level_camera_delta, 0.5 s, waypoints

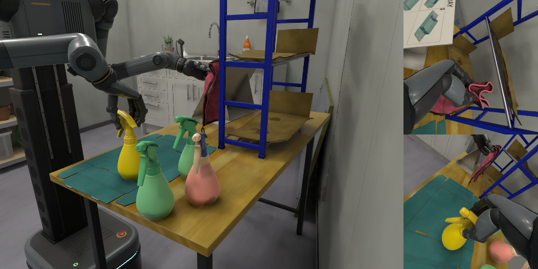R -224 242 790, -1 100 1, 67 0 74, 26, tips 17 23 124, 25 66 125, 6 66 125, -14 67 121. L 43 145 1181, 58 1 -81, -71 -47 -52, 1, tips 12 -32 122, 24 -48 124, 6 -51 126, -12 -45 120. Base. Camera 413, 0 34 94, 100 1 0

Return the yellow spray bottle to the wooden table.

R500500500500500500474t500511500i499489500m500490500r500491500 L500500500500500500499t506487497i499511495m500509495r500500500 B500500500
